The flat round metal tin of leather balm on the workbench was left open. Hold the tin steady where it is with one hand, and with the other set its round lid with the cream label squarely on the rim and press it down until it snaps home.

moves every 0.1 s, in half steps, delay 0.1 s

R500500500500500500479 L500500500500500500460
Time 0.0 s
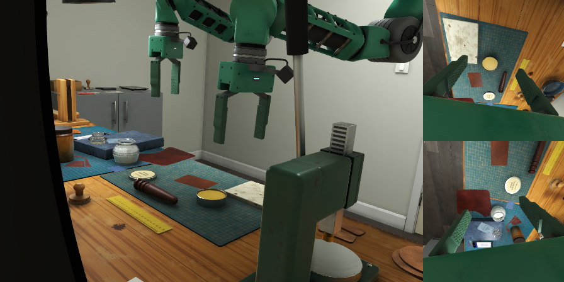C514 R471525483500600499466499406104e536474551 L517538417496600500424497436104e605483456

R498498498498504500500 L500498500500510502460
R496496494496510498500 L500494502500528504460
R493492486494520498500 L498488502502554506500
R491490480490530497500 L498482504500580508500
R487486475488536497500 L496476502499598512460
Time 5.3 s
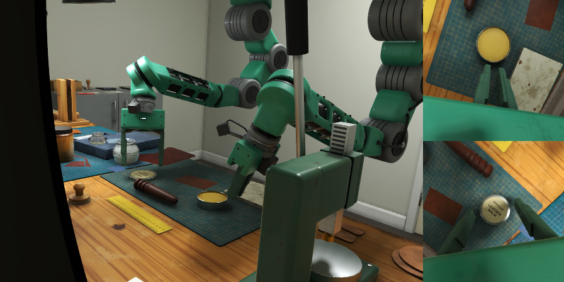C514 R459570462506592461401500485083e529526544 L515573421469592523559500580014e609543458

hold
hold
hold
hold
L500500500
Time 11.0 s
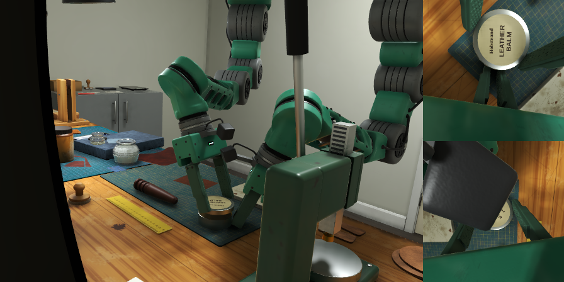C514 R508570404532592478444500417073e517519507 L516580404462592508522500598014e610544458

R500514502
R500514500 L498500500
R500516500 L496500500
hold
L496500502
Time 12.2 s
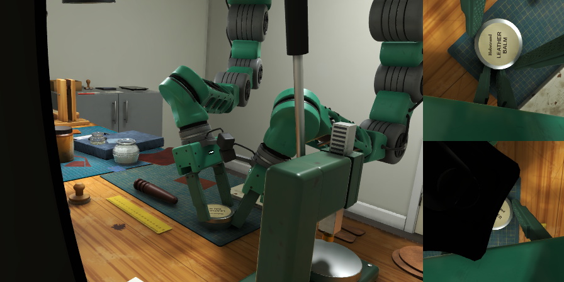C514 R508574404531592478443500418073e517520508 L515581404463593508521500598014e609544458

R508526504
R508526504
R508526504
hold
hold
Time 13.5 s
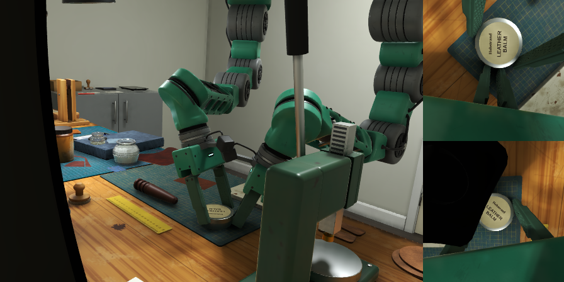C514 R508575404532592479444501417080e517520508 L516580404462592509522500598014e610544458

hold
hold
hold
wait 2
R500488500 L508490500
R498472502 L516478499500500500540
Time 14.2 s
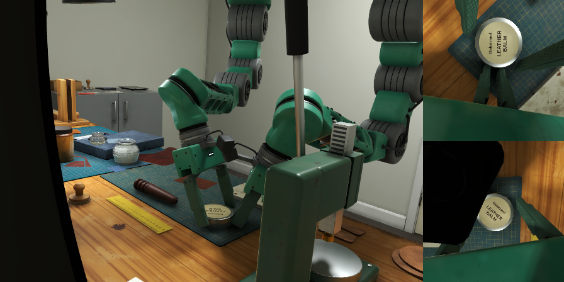C514 R508575404532592478444500417090e517520508 L516580404462592509522500598014e610544458

R496450508 L526458501500500500540
R495438516 L530442504500500500540
R491428527e501490516 L532432508500500500540
R488430537 L531428512500500498540e504492504
R486436539 L527432515502500498536
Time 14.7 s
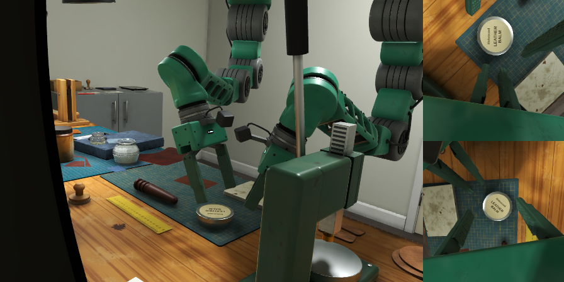C514 R507562407532592478443500418090e517517510 L522569405462592508522500598024e612542460

R488448537 L523442515
R492462529 L517456511
R495476520 L510472507500500500500
R497490510 L504488502
R498496504 L502496500
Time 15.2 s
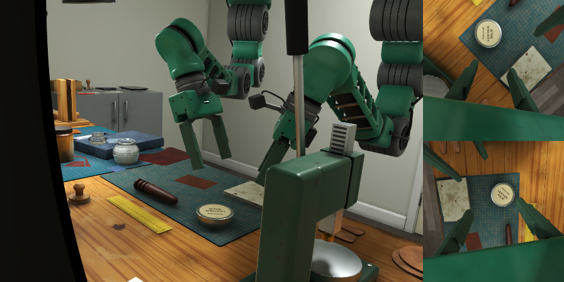C514 R504551415532592478443500418090e517515514 L527556408462592509522500598060e612539461

hold
hold
R500500500
hold
hold
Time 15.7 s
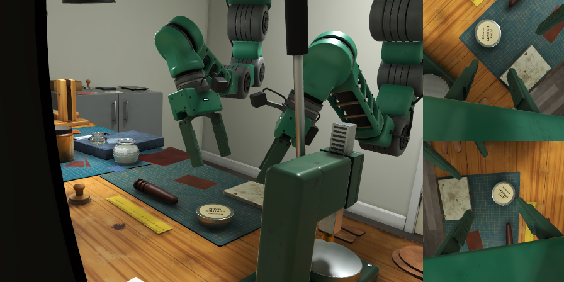C514 R504550416532592478444500417090e517515515 L528555408462592509522500598060e613539461

hold
hold
hold
hold
hold
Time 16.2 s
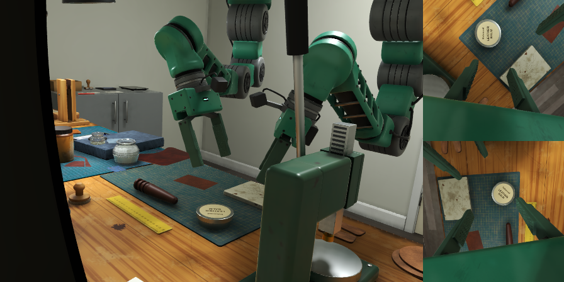C514 R504550416532592478444500417090e517515515 L527555408462592509522500598060e612539461

done
